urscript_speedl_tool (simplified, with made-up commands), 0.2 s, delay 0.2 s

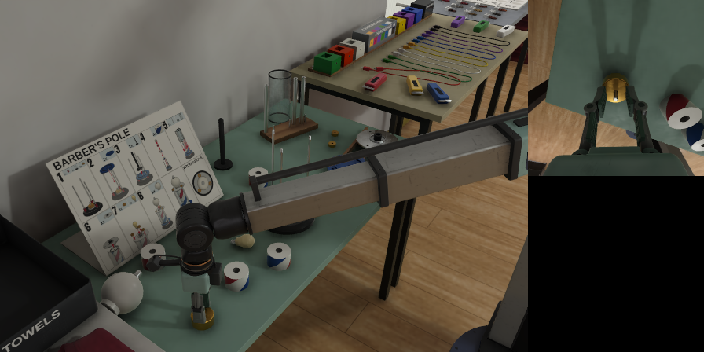R -131 852 747, 0 100 0, 12 0 99, 32. Base. Camera 893, 0 56 83, 100 0 0

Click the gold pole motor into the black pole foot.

speedl(in_tool([0.000, 0.000, 0.000, 0.00, 0.00, 0.00]), a=5)
rq_move(251)
set_base([0.000, 0.000, 0.00])
